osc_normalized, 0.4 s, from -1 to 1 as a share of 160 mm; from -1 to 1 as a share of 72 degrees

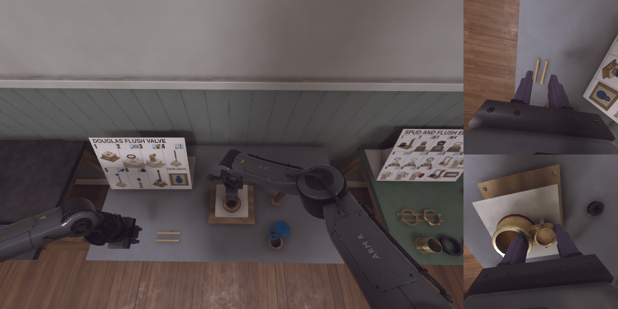R 482 -1 114, 0 0 -100, 100 -1 0, 53. L 288 363 188, 0 0 -100, 100 0 0, 32. Base. Head 0 62. Camera 224 0 961, 47 0 -88, 0 -100 0

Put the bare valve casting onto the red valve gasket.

[0.000, 0.003, -0.017, 0.001, -0.003, 0.001, -0.45, 0.000, 0.000, 0.000, 0.000, 0.000, 0.000, 0.32, 0.000, 0.000, 0.000, 0.000, 0.000]
